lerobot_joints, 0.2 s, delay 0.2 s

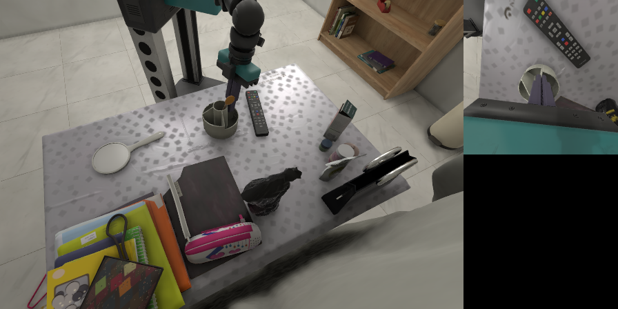R joints 55 87 29 -10 -82 64, 339 -494 74, -9 -17 -98, 88 -47 0, 2. Torso joints 607. Camera 505 -976 608, -15 50 -85, 94 34 3
{"j1.pos": 55.2, "j2.pos": 86.8, "j3.pos": 28.8, "j4.pos": -9.7, "j5.pos": -81.9, "j6.pos": 64.0, "grip.pos": 1, "t1.pos": 607.2}

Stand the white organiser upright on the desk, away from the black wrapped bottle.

{"j1.pos": 55.2, "j2.pos": 86.7, "j3.pos": 28.6, "j4.pos": -9.7, "j5.pos": -81.9, "j6.pos": 64.0, "grip.pos": 14, "t1.pos": 607.2}
